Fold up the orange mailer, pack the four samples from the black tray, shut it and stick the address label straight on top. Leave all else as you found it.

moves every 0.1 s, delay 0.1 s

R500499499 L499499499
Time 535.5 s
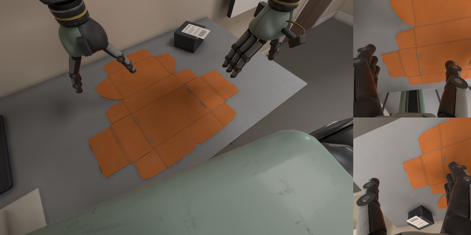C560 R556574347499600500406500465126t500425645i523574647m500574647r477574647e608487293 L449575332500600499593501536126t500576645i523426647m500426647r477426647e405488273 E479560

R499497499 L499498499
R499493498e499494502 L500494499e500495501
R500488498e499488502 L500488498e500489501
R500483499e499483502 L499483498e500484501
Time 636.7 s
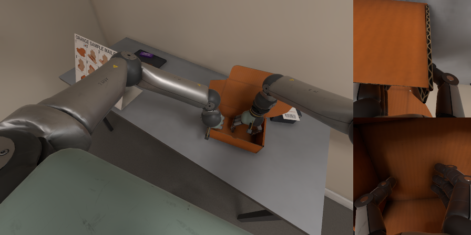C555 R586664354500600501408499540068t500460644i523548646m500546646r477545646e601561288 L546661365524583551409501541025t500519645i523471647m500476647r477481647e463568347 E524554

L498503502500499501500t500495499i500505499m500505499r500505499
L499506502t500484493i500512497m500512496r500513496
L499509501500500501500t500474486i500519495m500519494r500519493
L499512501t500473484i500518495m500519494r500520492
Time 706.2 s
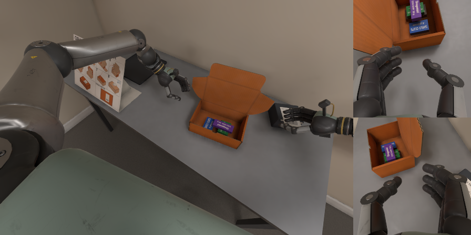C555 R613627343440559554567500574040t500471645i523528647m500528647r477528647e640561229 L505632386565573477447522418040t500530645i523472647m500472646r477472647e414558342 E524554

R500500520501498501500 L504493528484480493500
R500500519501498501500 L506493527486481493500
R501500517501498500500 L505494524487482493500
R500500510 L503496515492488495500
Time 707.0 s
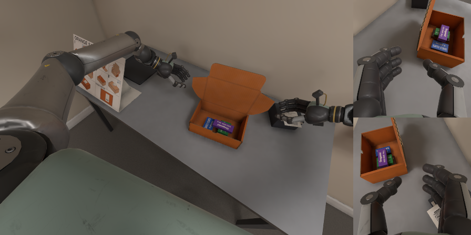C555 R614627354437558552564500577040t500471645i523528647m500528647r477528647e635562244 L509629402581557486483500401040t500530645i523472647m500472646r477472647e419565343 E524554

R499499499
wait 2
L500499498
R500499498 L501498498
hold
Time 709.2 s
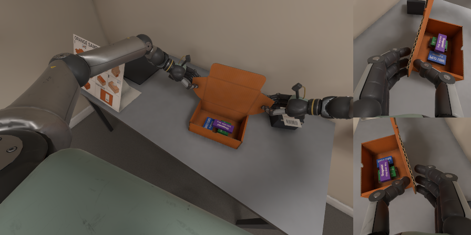C555 R598626361438558553565500576007t500488643i523513646m500513646r477512646e633563248 L523628395581557484481500402002t500509641i523490645m500489644r477488645e422567343 E524554

Rt500501502i500497501m500497501r500497501 Lt500507503i500501502m500501502r500497501
Rm500496500r500495500
Rt500504500i500495500m500495500r500494500 Li500505500m500505500
Rt500505500i500495500m500495500r500494500 Li500505500m500505500
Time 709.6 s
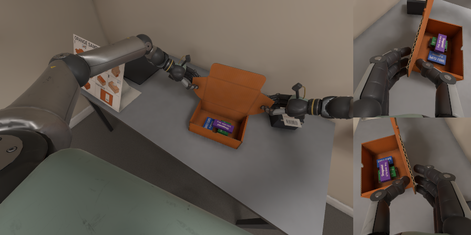C555 R598626361438558553565500576006t500487645i523511647m500511647r477510647e633563248 L523628395581557484481500402009t500515644i523490647m500489647r477486646e422567343 E524554

Rt500501500i500495500m500495500r500499499 Li500505500m500505500
Ri500495500m500495500r500500499 Li500504500m500505500
Rt500512494i500495497m500495497r500491496 Lt500489496i500505497m500505497r500506498
Rt500524486i500490494m500490494r500484493 Lt500478489i500510494m500511494r500512495
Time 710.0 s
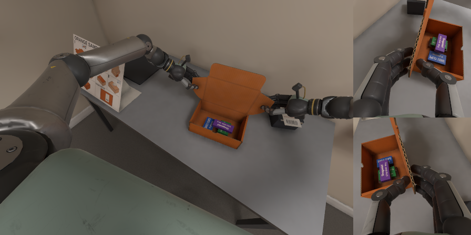C555 R598626361438558553565500576001t500488645i523506647m500506647r477510647e633563248 L523628395581557484481500402004t500516644i523495647m500493647r477485646e422567343 E524554

Rt500531479i500487492m500485491r500480490 Lt500471483i500514492m500514492r500516493
Rt500530481r500481491 Lt500476485m500515492
Rt500529482 Lt500476486i500515493m500516492r500512496
Rt500528482 Lr500512495
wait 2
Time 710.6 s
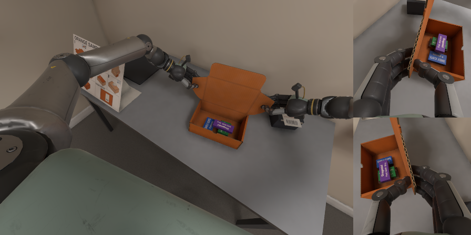C555 R598626361438558553564500577000t500491644i523504645m500506646r477508646e633563248 L524628395581557484481500402000t500509642i523497645m500495645r477492644e422567343 E524554

R498499495500508500500 L498499494500492500500
R495499492500516500500 L497499491500485500500
R493499489500518500500 L495498488500482500500
R493499490501518501500 L497499488500482500500
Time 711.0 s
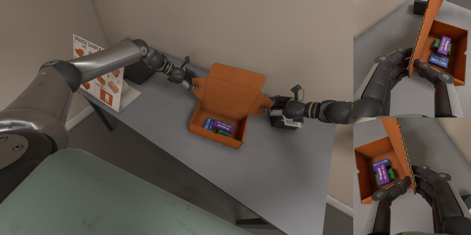C555 R597626360446558561575500566000t500491644i523504645m500506646r477508647e635565241 L523628393582558496495500400000t500509642i523498645m500495645r477492645e415570340 E524554

R492499493501519501500 L499499489500481500500
R491499493500519500500 L501499489500481499500
R489499493500518500500 L502499487500482499500
R487499494501518501500e500504494 L503499486500482499500m500517491r500514493
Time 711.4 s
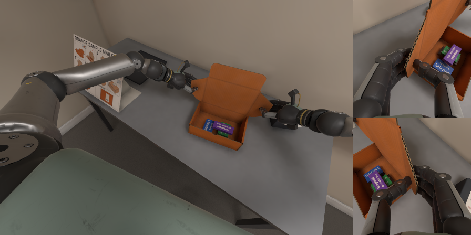C555 R595626357465558573590499543000t500492643i523504645m500506646r477508647e637569232 L522628389579558519523500403000t500509642i523498645m500494646r477490645e404574333 E524554

R486499495501517501500 L505499486500483499500
R485499496500516501500 L507499486500484499500e500505498
R484500498500514501500t500527483i500486493m500484492r500481491e492525503 L508500486500486499500t500478487i500514492r500514494
R483499499501513501500e486539502 L509499487500487499500
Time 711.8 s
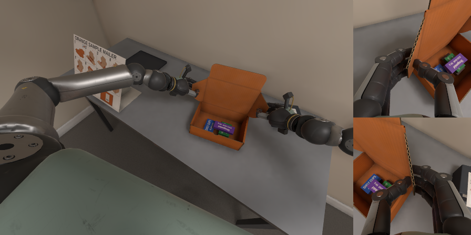C555 R591626355485558580598499519000t500492643i523506645m500506646r477507646e637570229 L523628385572558539547500412000t500509642i523497646m500494646r477491644e400576330 E524554

R483499500501513500500i500483491r500484492e482544504 L511499487500487500500
R482500501501512500500e479542508 L513500487500488500500i500516491r500512495e515517502
R481500503500512500500r500487494e477538512 L515500488500488499500e519527498
R481500504500511500500e477532515 L515500489500488499500i500519489r500509496e522533495
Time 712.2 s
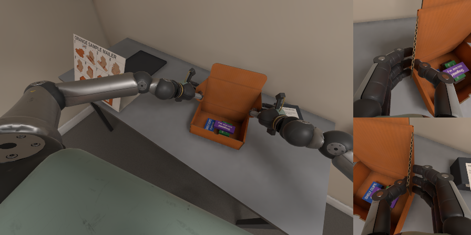C555 R586626355502557582600500498000t500491644i523508646m500506645r477504645e631587230 L526627381563557552564500423000t500509642i523494646m500495646r477494643e403580330 E524554

R482500504502509500500i500479490r500489495e480525512 L514501489501490499500e520530494
R483502502503507499500e484520507 L513503489502493498500i500522489r500506498e515525492
R485504498505503499500i500477489r500491496e491513497 L508505489504497496500e504520488
R486507495508499499500e499505491 L503508489506501495500i500524488r500503499e495514487
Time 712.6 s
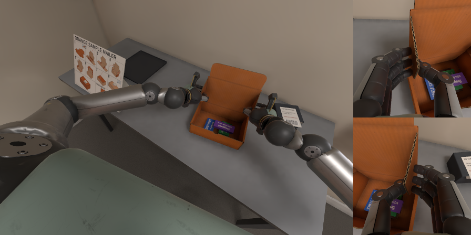C555 R583626356515555582598500482000t500491644i523510646m500506645r477503645e623598233 L529628379555555563575499434000t500510643i523492646m500494645r477497643e409592327 E524554

R488508494509497498500 L501509488508502495500
R489509494509496497500 L501510489508502495500
R489509495509496497500 L501510490508503495500
R489510495509497497500 L501511490508503495500
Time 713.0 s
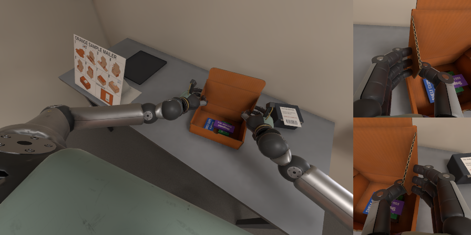C555 R581628353517542589598501481000t500491644i523510646m500506645r477503645e624599229 L528629376559543569576499435000t500510643i523493646m500495645r477496643e406597322 E524554

R489510495509497498500 L501511491508502495500
R490511495509497498500 L500512491508502494500
R491512495510497497500 L500514492509502494500
R491514495512497496500 L499516492510502493500
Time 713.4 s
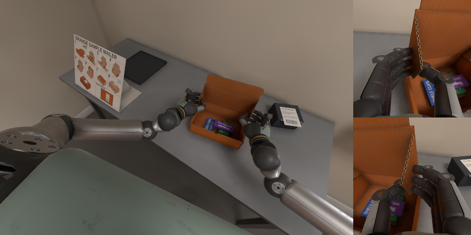C555 R580631350518526595598502481000t500491644i523508645m500506645r477504645e620605226 L527633373563526573576498435000t500510643i523494645m500495645r477495643e405603315 E524554

R492515495512497496500 L499516493511502493500
R493515495512498497500e489511498 L499517493511502493500
R494514494512498497500 L499516493511501493500t500476485i500519490m500516492r500507497
R494513494512498497500t500529481i500482491m500485493r500488495 L499516493510501493500
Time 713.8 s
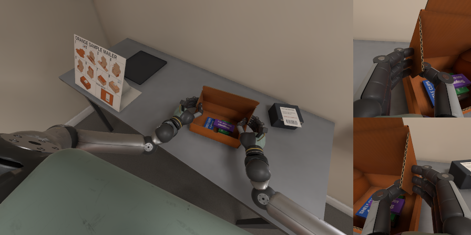C555 R579636348518509598598501482000t500491644i523506644m500506645r477505646e616609224 L525637371566509575575499434000t500510643i523496645m500495645r477494644e406608311 E524554

R495510496508500497500 L499516494507500496500
R495506498504502498500 L500515496e509508496
R496503499i500484493r500486493 L500515497501499501500e508506498
L501516498501499501500t500475485i500517492m500515493e508507497
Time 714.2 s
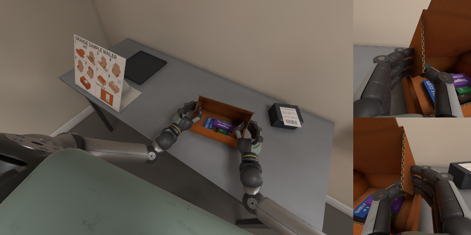C555 R578639346520498598598501480000t500491644i523505643m500506645r477507647e610614224 L524641369565498576576499435000t500511643i523497644m500495645r477494644e410613306 E524554

L501515498e506505498
Ri500486494r500484492 L502512499499500503500t500474483i500514494m500514493r500510495
hold
hold
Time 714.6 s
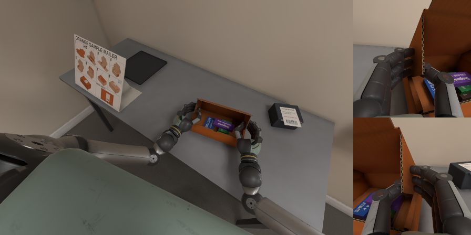C555 R578640346520498598598500480000t500491644i523504643m500506645r477507647e610615224 L524643369563496578578498437000t500511643i523497644m500495645r477494644e412615306 E524554

R498498501t500523487i500490496m500489495r500487494 L503512499
Rt500508497i500497499m500496499r500496499 L503514499
Rt500499500i500500501m500501500r500501500
R499498502i500501500 L503513499
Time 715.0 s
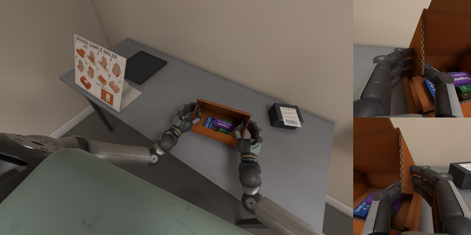C555 R578639346520498598598500480000t500490645i523504643m500506646r477508648e610615224 L524643370563495578578498437000t500511643i523496644m500495645r477494644e412615306 E524554

R499497502t500500499
R498497499t500500499i500500499m500500499r500501499
R495499485t500497499i500502499m500502499r500503499
R493501469t500492500i500507500m500507500r500508499
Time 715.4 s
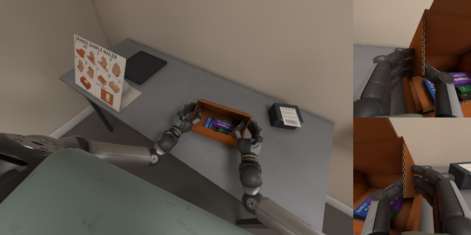C555 R578639345520498598598500480002t500489644i523507644m500509646r477510647e610615224 L524643369563495577578498437000t500511643i523497644m500495645r477494644e412615306 E524554

R491501461t500490501i500514502m500512501r500511500e503499477
R492499461t500491500i500511502m500510501r500508500e505496478
R494493466497496499500t500494500i500506502e514487478
R494485470493491499500t500498500e527473476
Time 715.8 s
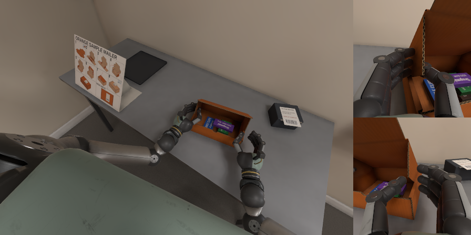C555 R574639329518499598598500482022t500479645i523519645m500519646r477520647e612614215 L525643370563495577577499437000t500511643i523497644m500495645r477494644e413615306 E524554

R497472480488484499500t500497500i500504501m500504500r500504500e544450479
R498463490484479499500t500494500i500507500m500507500r500507500e552429482
R498463496483478498500t500493500i500508500m500507500r500507500
R497466497484479498500
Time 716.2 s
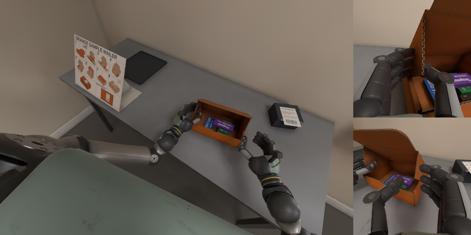C555 R572626321494518598600497506032t500474645i523524646m500524646r477524647e628594206 L524643370563495577578499437000t500511643i523497644m500495645r477494644e412615306 E524554

R496469500484480498500
R496472504485481497500
R496473509485480496500t500499500i500501500m500501500r500501500
R494473519485477494500t500496500i500504500m500505500r500505500
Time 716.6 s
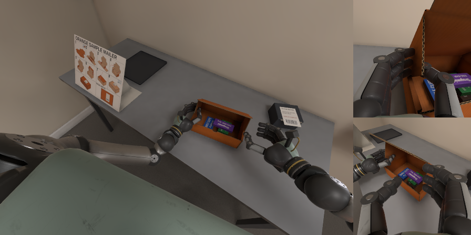C555 R569614321469539587594498535039t500470645i523528646m500528646r477528647e638568201 L525643370563495577578499437000t500511643i523497644m500495645r477494644e413615306 E524554

R492473530486476491500t500493500i500508500m500508500r500508500
R488473540487474489500t500493500
R484474546487473488500i500504500e494485590
R480477546488473488500e483477596
